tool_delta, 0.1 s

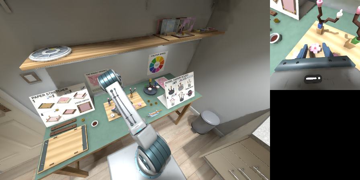R -209 762 536, -67 66 34, 46 1 89, 52. Camera 811, 0 69 73, 100 0 0

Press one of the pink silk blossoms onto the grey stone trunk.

R494499511500500500500
